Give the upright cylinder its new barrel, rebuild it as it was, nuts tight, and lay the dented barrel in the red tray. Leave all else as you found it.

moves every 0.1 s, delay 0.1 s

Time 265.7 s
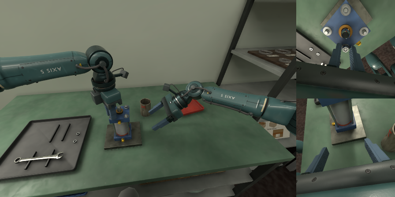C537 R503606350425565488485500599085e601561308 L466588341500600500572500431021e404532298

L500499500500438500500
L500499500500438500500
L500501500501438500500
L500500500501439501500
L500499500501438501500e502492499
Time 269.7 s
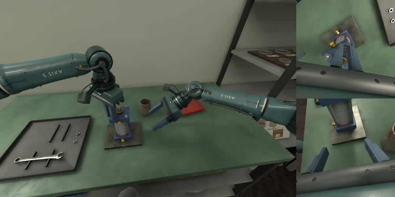C537 R503606350425565488485500599085e601561308 L465588341500600500419500558013e404538299

hold
L501500500500483500510
L501500500501465500508
L501500500501450500500
L500500500501442500500e501494500
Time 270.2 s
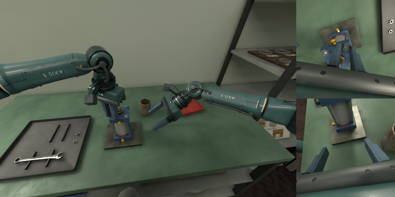C537 R503606350425565488485500599085e601561308 L466588341500600500405500530021e404537299

L499500500501439500500
L500500500501438500500
L500500500500438500500
L500500500500438500500
L500500500501438500500
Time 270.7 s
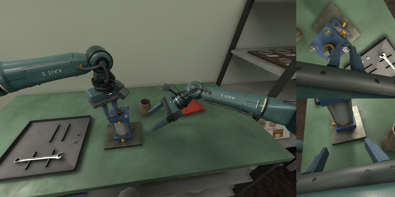C537 R503606350425565488485500599085e601561308 L466588341500600500430500428021e404536298

L500500500501437500500e501494500
L499500500501438500500
L500500500501438500500
L500500500500438501500
L500499500500438500500
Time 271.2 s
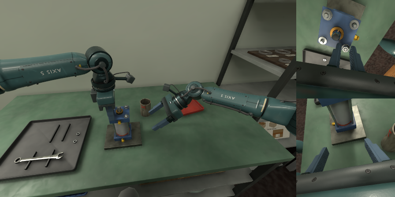C537 R503606350425565489485500599085e601561308 L466589341500600500535500406021e404534298

L500500500501438500500e502493500
L500500500501438501500
L500500500501438501500
L500500500501438500500
L500500500501437500500
